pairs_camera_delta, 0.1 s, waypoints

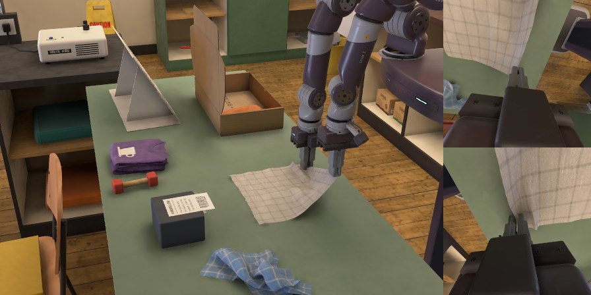R 257 50 1622, 1 89 46, -96 14 -26, 8. L 296 59 1404, 1 89 46, 97 -12 21, 2. Base. Camera 815, -1 -89 -47

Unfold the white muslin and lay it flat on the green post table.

R: position x=+0 y=+0 z=+1 rotation rx=+0.2 ry=+0.4 rz=-0.5 grip=-1 | L: position x=+1 y=+4 z=+2 rotation rx=+0.0 ry=+0.0 rz=+0.0 grip=-2 | base forward=+0 left=+0 turn_left=+0.0
